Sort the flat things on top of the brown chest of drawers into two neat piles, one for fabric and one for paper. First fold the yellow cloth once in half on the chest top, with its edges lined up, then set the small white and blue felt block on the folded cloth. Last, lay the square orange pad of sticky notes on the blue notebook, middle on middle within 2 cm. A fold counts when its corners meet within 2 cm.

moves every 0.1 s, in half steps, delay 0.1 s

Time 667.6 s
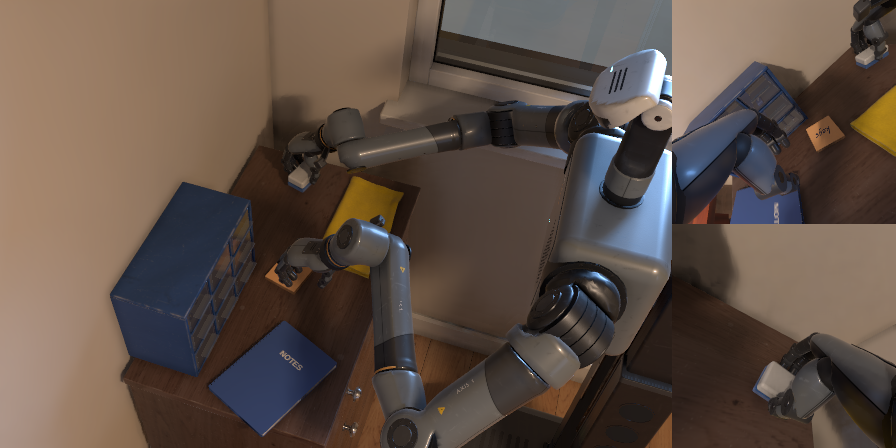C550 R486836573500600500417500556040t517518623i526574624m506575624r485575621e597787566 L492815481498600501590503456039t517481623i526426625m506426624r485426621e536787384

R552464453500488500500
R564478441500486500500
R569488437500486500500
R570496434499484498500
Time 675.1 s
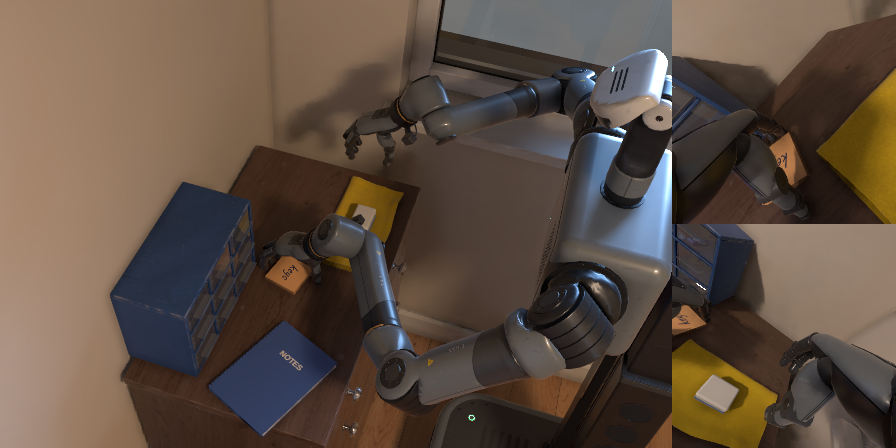C550 R523807558500600500407500537061t517508624i527585625m506585625r484585621e631775580 L484845510496600498586503449093t516509623i528401626m506398624r483400621e536793412

Lt501487501i499508499m500511500r501506500
L497506499t501492501i500502500m500503500r500504500
L497504499t501487501i500505501m500502500
Lt502480501i500506501m500502500
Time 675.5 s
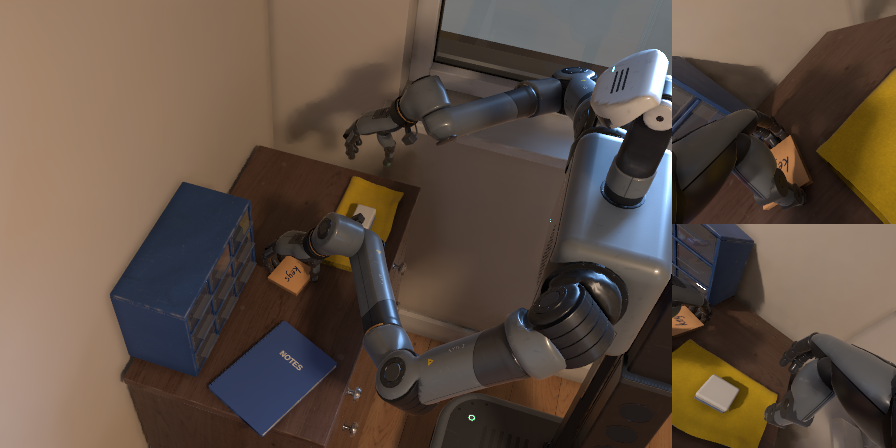C550 R523807558500600500407500537061t517508624i527585625m506585625r484585621e631775580 L484845510497600498586502449074t516500623i527410625m506410625r484411621e535792413

Lm500503500r500503500
L497504499t501481500i500507500m500504500
L497504499
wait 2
L503488497
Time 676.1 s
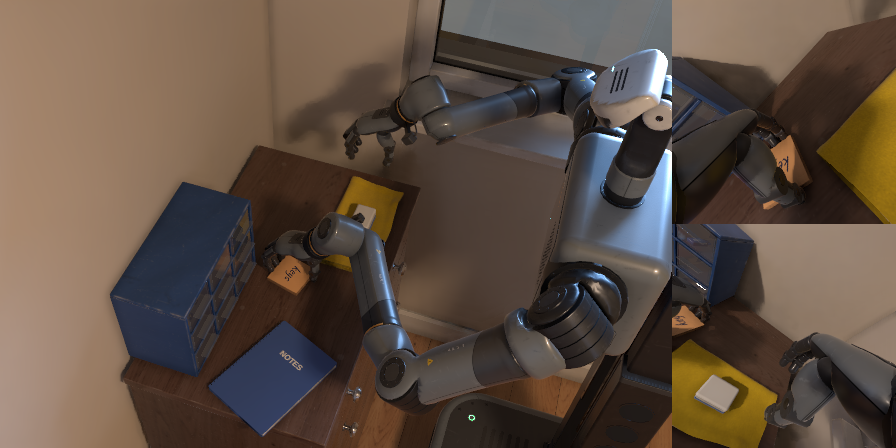C550 R523807558500600500407500537061t517508624i527585625m506585625r484585621e631775580 L484845510497600498586502449071t516498624i527411625m506409625r484411621e535792413

L508474494
L515456489
L517446478i499509500m500506499r500502500
L507450449500504500500
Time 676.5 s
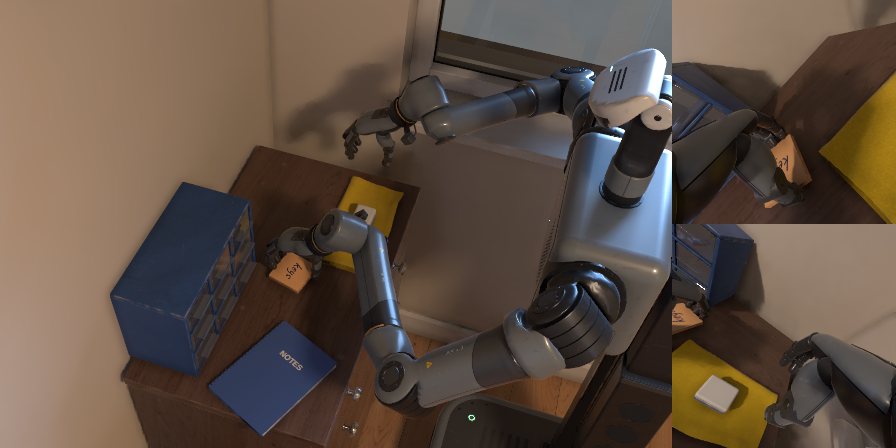C550 R523807558500600500407500537061t517508624i527585625m506585625r484585621e631775580 L486840509496600498586502449071t516497624i528410625m506408625r484413621e535792410

L497462424500508500500
L488476408500508500500e501482409
L483486401498508501500
L482492397497508499500
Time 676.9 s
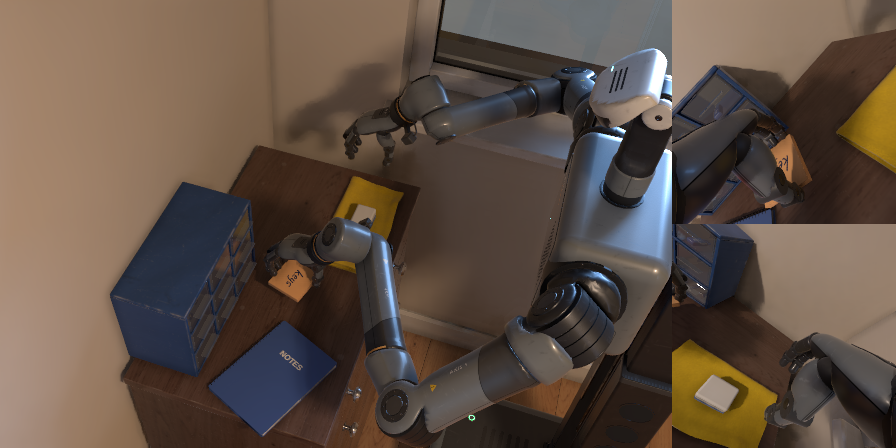C550 R523807558500600500407500537061t517508624i527585625m506585625r484585621e631775580 L486831494495600499584503445071t516497624i528410625m506409625r484414621e535790395

L482494399499508498500
L482496399500508500500
L483500397500508500500e527458413
L484502398499510498500
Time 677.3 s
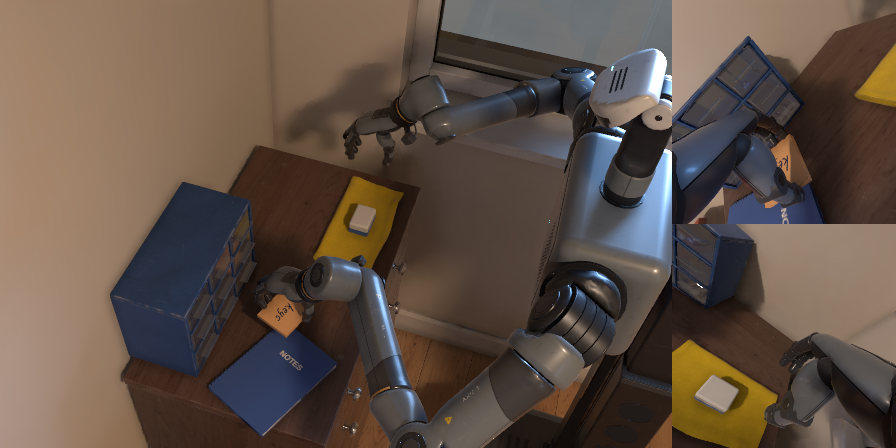C550 R523807558500600500407500537061t517508624i527585625m506585625r484585621e631775580 L482830469495600498579503439071t516497624i528410625m506409625r484414621e542782370

L486506402499510498500
L488520418500508500500
L491534437
L494542466
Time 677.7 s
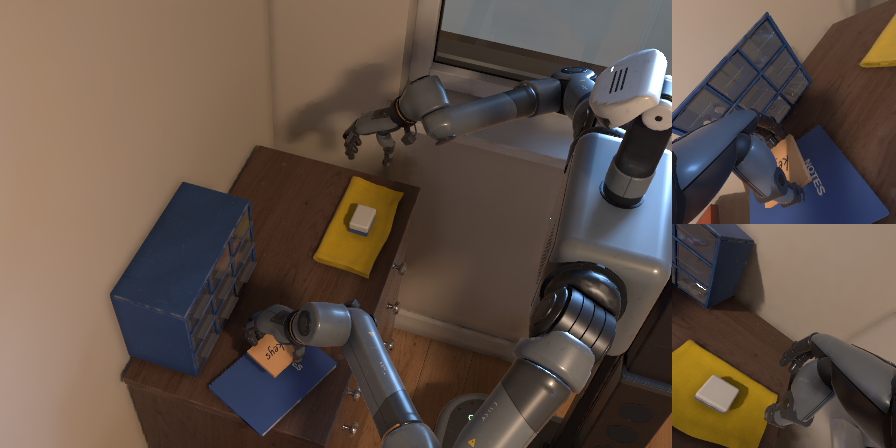C550 R523807558500600500407500537061t517508624i527585625m506585625r484585621e631775580 L480832451495600499575503434071t516497624i528410625m506409625r484414621e547775359

L496542491
L500534500
L500522500
hold
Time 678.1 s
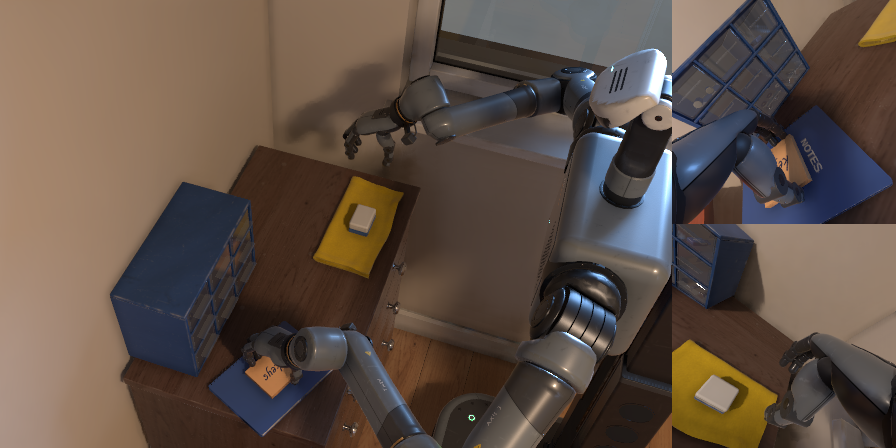C550 R523807558500600500407500537061t517508624i527585625m506585625r484585621e631775580 L479841446495600499575503434071t516497624i528410625m506409625r484414621e550777358

L502502499500502500500
hold
hold
Lt502488500i500507500m500504500
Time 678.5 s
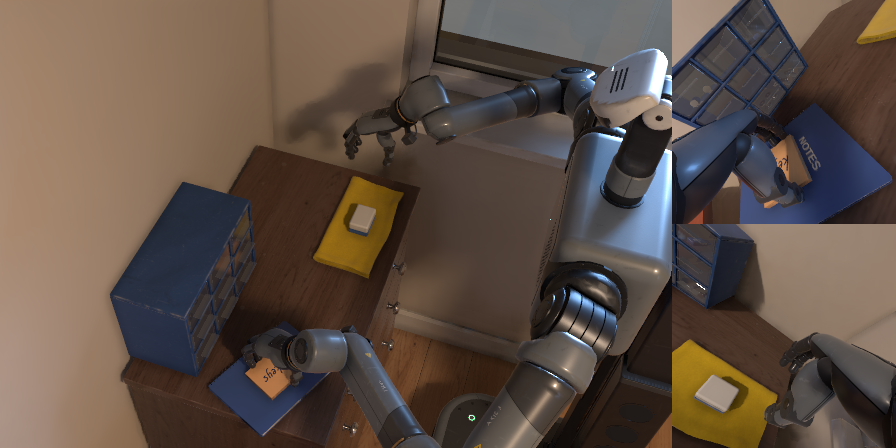C550 R523807558500600500407500537061t517508624i527585625m506585625r484585621e631775580 L479841446495600498574503433071t516497624i528410625m506409624r484414620e550777358

Lt501496500i500502500m500501500
Lt500501500i500499500m500499500r500499500
Lt500501500i500499500m500499500r500498500
Lt500502500i500498500m500498500r500497500
Lt500502500i500498500m500497500r500496500
Lt500505500i501494500m500495500r499492500
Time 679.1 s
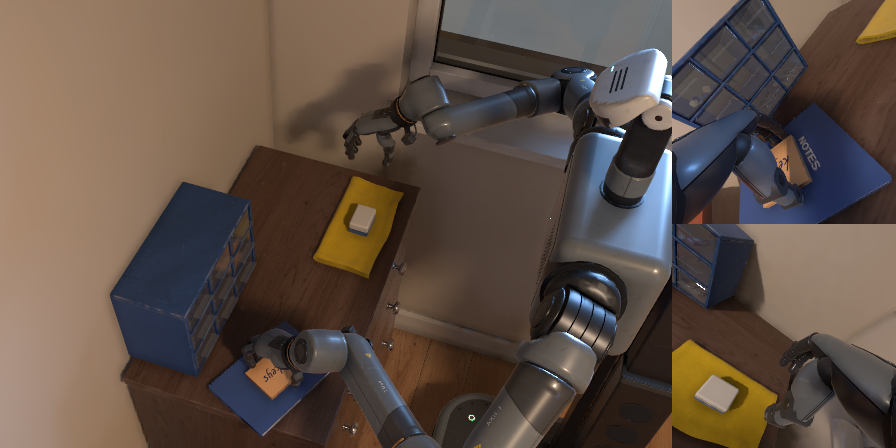C550 R523807558500600500407500537061t517508624i527585625m506585625r484585621e631775580 L479841446495600499575503433075t516499623i528408625m506407625r484413620e550777358

Lt500507500i501493500m500493500r499487500
Lt501506500m500495500r499491500
hold
hold
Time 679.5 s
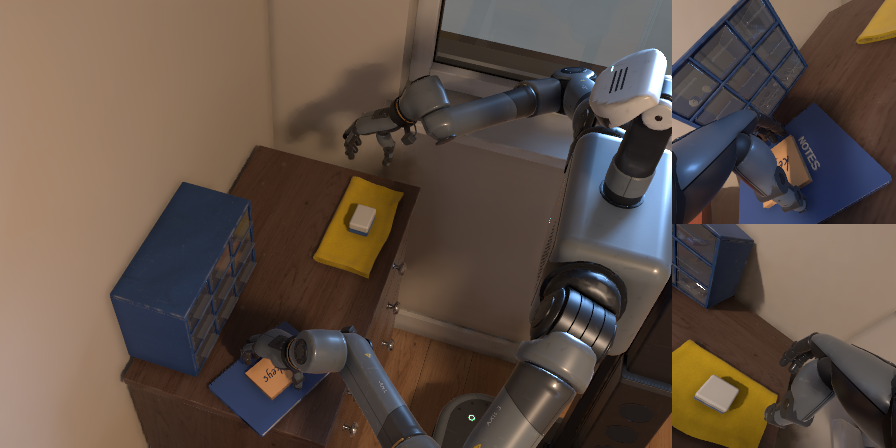C550 R523807558500600500407500537061t517508624i527585625m506585625r484585621e631775580 L479841446495600499575503433090t516506623i528400625m506400625r483400620e550777358

hold
Lr500500501
hold
L500498500
L500488500
L500472500
L502454499
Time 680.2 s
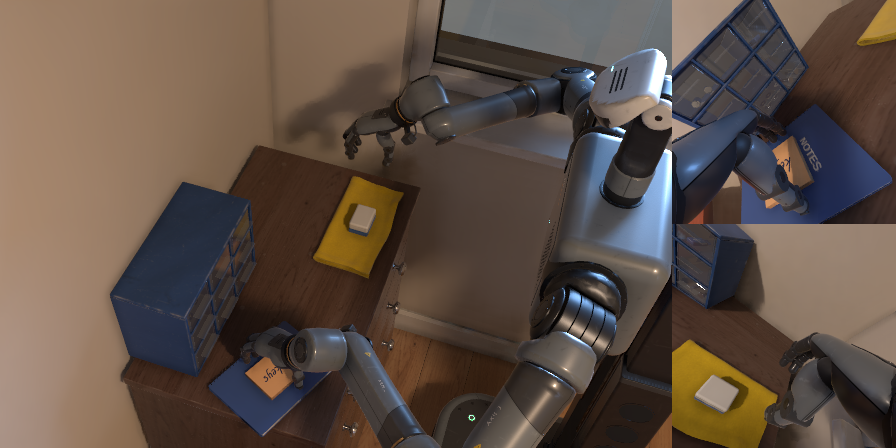C550 R523807558500600500407500537061t517508624i527585625m506585625r484585621e631775580 L479838446495600499574503433091t517507623i528400625m506399625r483400621e549776358

L504438498
L511420495
L520408492e497438473
L530406490
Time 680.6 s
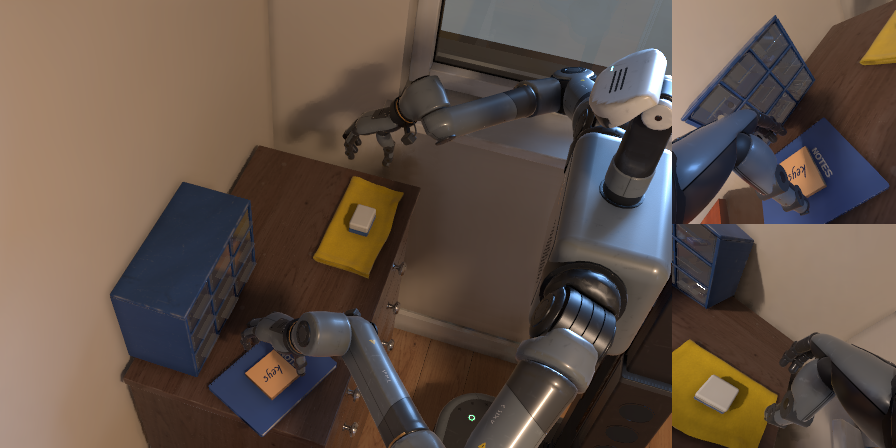C550 R523807558500600500407500537061t517508624i527585625m506585625r484585621e631775580 L481824446495600499574503433091t517507623i528400625m506399625r483400621e549770355

L535410490
L532426489
L525444492
L513468495
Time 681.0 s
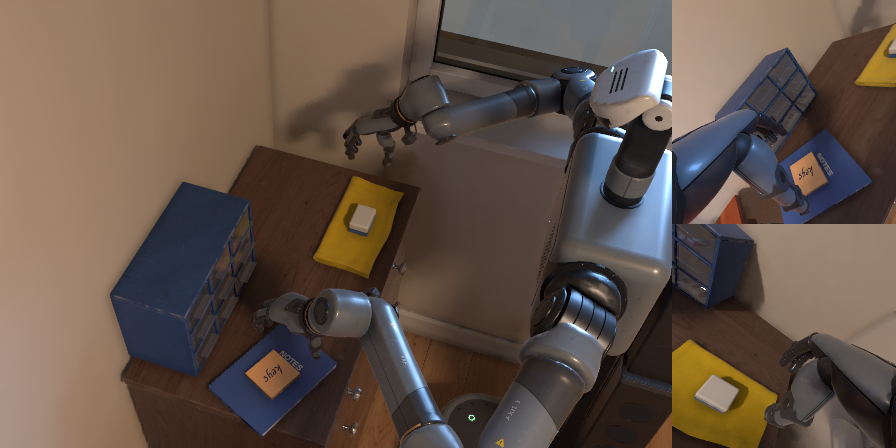C550 R523807558500600500407500537061t517508624i527585625m506585625r484585621e631775580 L487806443494600499575503433091t517507623i528400625m506399625r483400621e551756349

hold
hold
L500500500
hold
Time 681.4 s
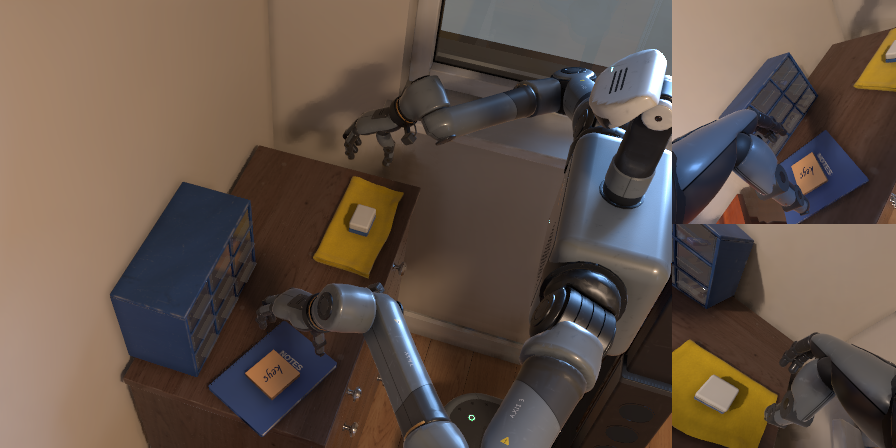C550 R523807558500600500407500537061t517508624i527585625m506585625r484585621e631775580 L488804443495600499575503433091t517507623i528400625m506399625r483400621e551752348

hold
hold
hold
hold
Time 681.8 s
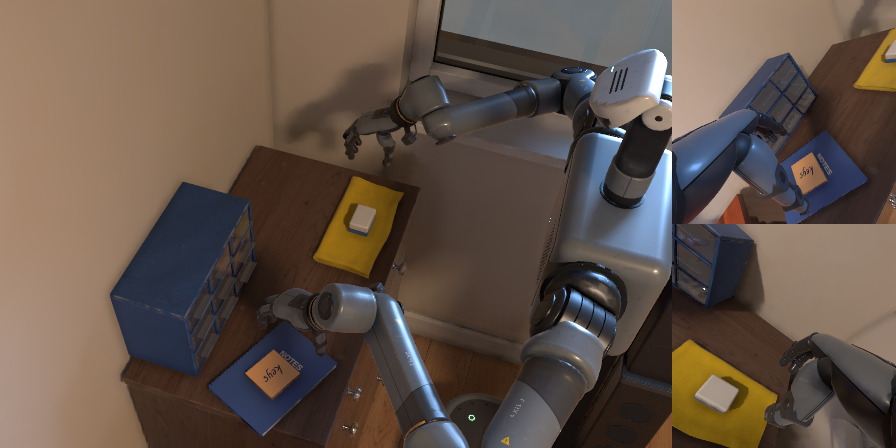C550 R523807558500600500407500537061t517508624i527585625m506585625r484585621e631775580 L489804443495600499575503433091t517507623i528400625m506399625r483400621e551752348

hold
hold
hold
hold
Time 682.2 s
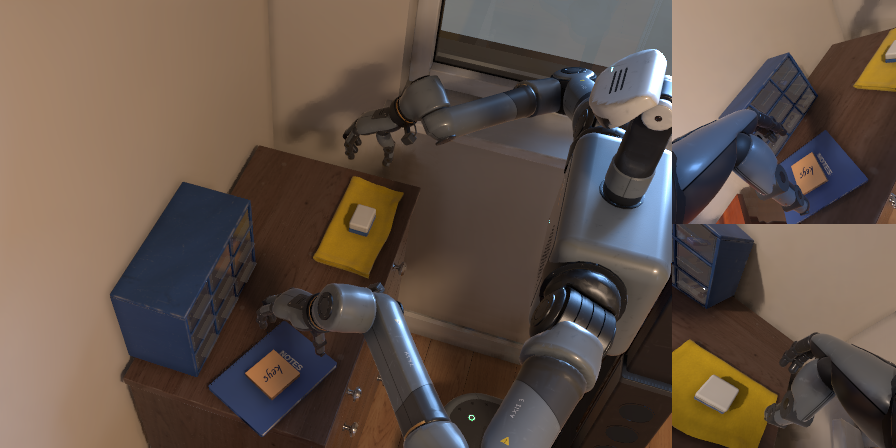C550 R523807558500600500407500537061t517508624i527585625m506585625r484585621e631775580 L489804443495600499575503433091t517507623i528400625m506399625r483400621e551752348

done
